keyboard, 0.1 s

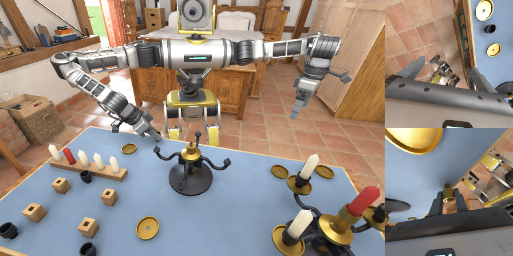R -135 448 566, 51 82 25, -43 0 90, 26. L 395 322 570, 0 100 0, -67 0 -74, 110. Base. Camera 488, 1 59 81, 100 -1 0

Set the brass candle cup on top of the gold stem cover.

R> d1 r9 s3 x25
